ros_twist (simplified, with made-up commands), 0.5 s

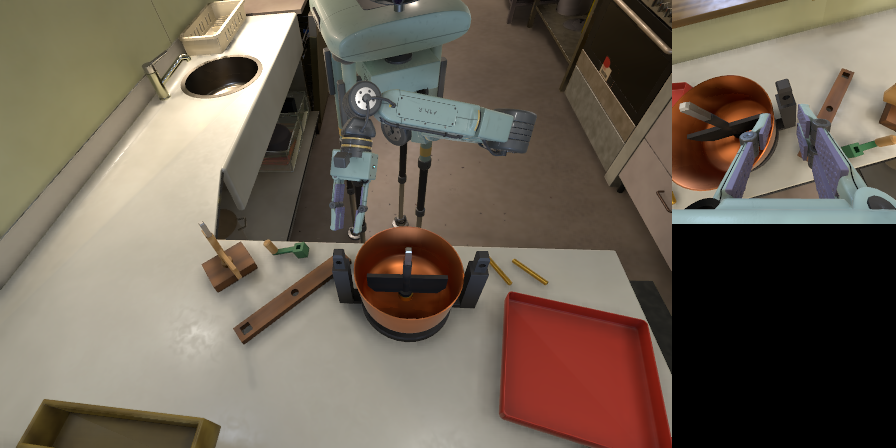R 648 -271 1107, 61 -33 -72, -54 -83 -9, 34. Base. Camera 1110 -326 1672, -63 4 -77, 21 97 -12

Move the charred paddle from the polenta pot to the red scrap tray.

twist: {linear: {x: 0.093, y: 0.175, z: 0.004}, angular: {x: -0.34, y: -0.39, z: 0.42}}
gripper: {position: 0.034}
cmd_vel: {linear: {x: 0.000, y: 0.000}, angular: {z: 0.000}}
